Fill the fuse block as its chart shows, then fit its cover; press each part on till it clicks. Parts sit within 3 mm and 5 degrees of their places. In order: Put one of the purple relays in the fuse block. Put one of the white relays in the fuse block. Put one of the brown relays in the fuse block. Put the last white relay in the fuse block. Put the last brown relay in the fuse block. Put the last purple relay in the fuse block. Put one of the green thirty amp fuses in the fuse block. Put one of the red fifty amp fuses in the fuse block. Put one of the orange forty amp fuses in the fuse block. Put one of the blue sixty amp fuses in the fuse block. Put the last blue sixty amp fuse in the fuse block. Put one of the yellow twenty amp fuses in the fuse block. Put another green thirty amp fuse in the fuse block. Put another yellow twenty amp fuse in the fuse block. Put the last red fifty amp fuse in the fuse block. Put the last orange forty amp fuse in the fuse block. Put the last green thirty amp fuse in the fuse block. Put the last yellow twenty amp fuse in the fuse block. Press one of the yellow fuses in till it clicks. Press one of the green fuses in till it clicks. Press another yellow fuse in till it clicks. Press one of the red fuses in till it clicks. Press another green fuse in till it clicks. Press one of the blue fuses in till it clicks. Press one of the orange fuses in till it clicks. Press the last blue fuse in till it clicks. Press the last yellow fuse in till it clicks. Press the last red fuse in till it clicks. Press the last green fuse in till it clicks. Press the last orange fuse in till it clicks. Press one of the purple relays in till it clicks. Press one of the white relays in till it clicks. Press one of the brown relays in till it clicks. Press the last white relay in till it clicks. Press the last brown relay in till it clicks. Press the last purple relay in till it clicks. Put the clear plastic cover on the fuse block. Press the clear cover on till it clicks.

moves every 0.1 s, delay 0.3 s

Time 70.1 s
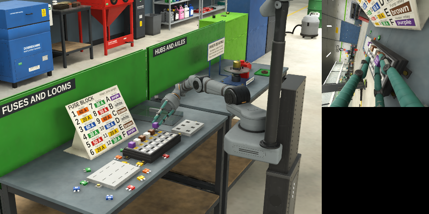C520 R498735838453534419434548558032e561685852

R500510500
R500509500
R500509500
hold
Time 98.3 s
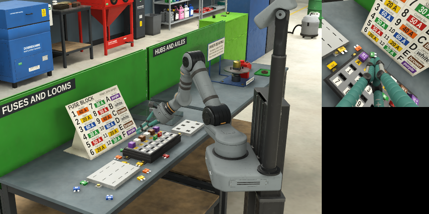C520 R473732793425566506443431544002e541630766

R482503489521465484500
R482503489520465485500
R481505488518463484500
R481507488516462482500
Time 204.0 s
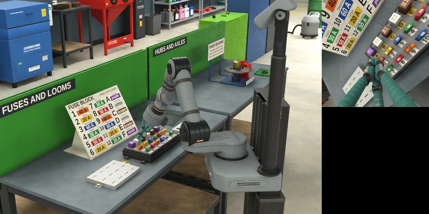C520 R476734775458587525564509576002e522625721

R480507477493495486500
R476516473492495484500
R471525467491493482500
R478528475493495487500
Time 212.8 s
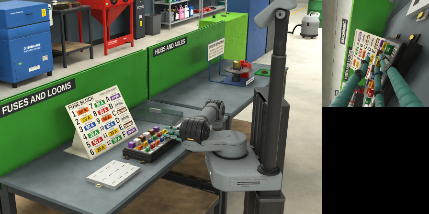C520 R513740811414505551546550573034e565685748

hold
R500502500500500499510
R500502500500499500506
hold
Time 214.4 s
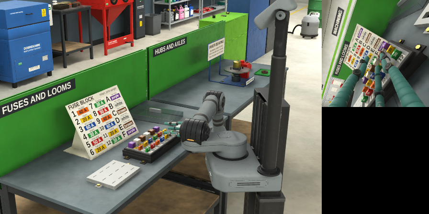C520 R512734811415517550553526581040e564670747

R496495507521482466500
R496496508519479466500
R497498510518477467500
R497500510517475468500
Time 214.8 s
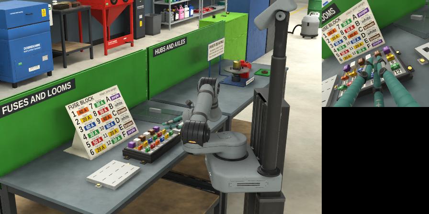C520 R510730812423545545534470589009e556654741

R497501510515472469500
R498501511513470470500
R499503511511468471500
R499504511509467473500
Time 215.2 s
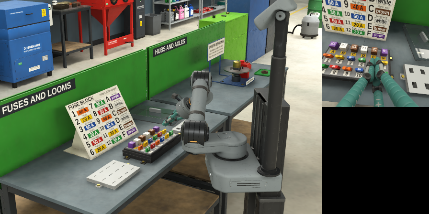C520 R509730816437569536481441579002e547646741

R499505511507465474500
R500506510505464475500
R501507510503462476500
R501508509500462478500
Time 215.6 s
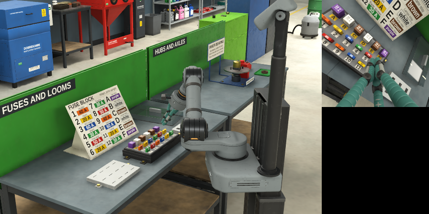C520 R508730820457587524425451545002e538645748

R501510508498462480500
R500511507496464482500
R500512505496472487500
R499512503497481492500
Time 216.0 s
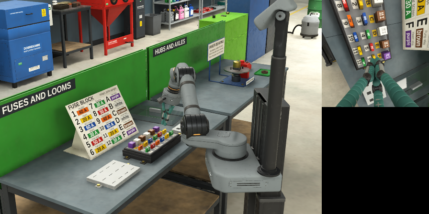C520 R509733825481598510402481493002e531648761

R499507501498490497500
hold
hold
hold
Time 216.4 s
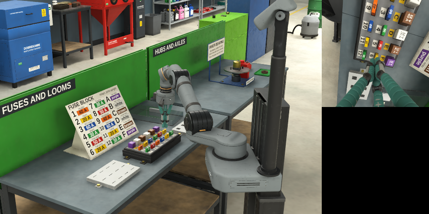C520 R509738828499600500412499453002e526655772

hold
hold
R501508499501501499500
R502515499
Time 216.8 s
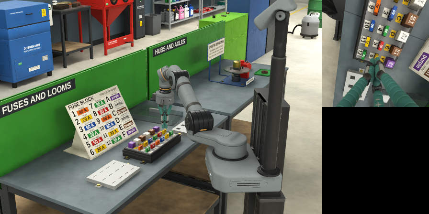C520 R509738828500600499413499451002e526655772

R501518499501501499500
R500517500
R500517500
R500515501
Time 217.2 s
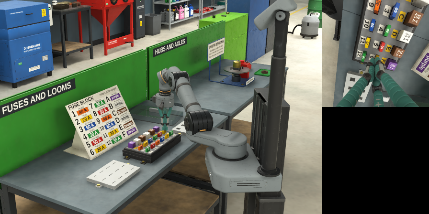C520 R509742827500600500413500451002e525656772

hold
hold
R500517500
R500519500
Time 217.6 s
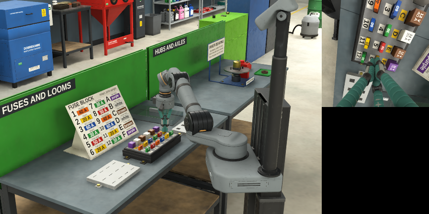C520 R510743827500600501412501452002e525657772

hold
hold
R500505501498500498500
R503493499
R518488490e507484488
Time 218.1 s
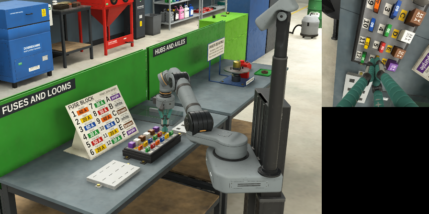C520 R510743827499600502412500452002e525657772

R533489480e513479480
R526498484
R509509495
R499516501
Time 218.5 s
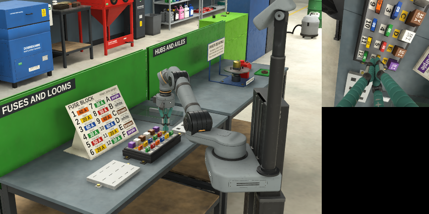C520 R512741826501600500412501452002e526654770

R499516501
R499515500
R499515500
hold
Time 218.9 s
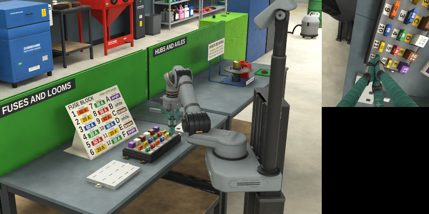C520 R519743822501600500412501452002e529652766

hold
R499503500
R497492496
R487488480
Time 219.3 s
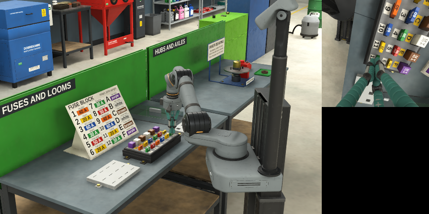C520 R519743822500600501412501452002e529652766

R479490464
R483499471
R494509491
R501515502
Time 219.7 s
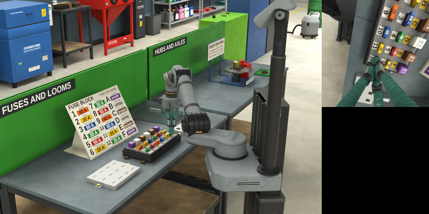C520 R517741819501600500412501452002e527649763

R501516502
R501517501
R501515502
hold
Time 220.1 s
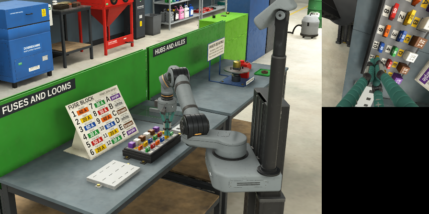C520 R512742811501600500412501452002e524647758

hold
R501503502
R498492504
R482488513
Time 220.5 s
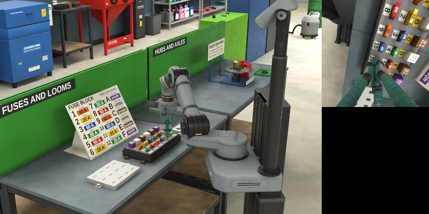C520 R513743811500600501412501452002e524648758

R468491518
R475502513
R490509506
R500513501
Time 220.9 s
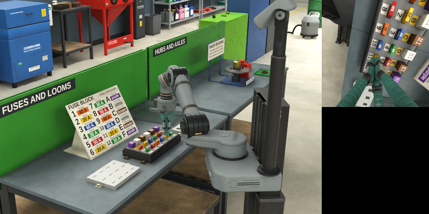C520 R510740813501600500412501452002e523648759

R501516500
R500519500
R500518500
R499515500
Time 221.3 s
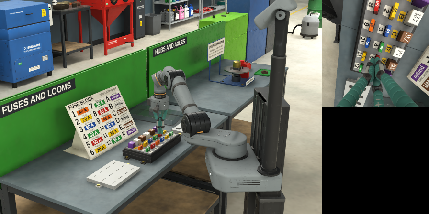C520 R503742817501600500412501452002e520652763

hold
hold
R499503500
R498492497
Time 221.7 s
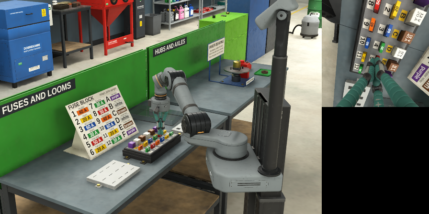C520 R503743817500600501412501452002e520653763

R488488481
R480490464e486488470
R483500471e488496477
R493509489
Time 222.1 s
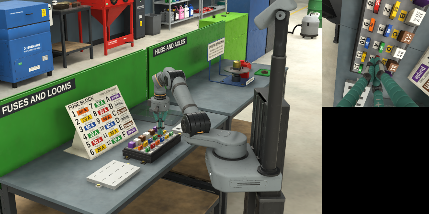C520 R503742817501600500412501452002e520652763

R501515502
R502516502
R502517502
R502516502
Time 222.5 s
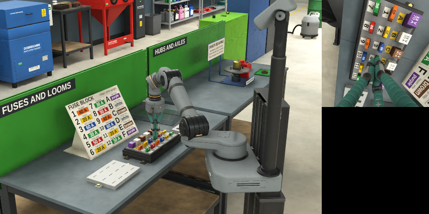C520 R497742806502600500412502452002e515649754

hold
hold
R502502502
R505492501
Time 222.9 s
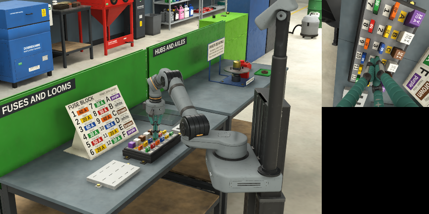C520 R497743806500600501412501452002e515650754

R520488492
R533490481
R525499484
R508509495
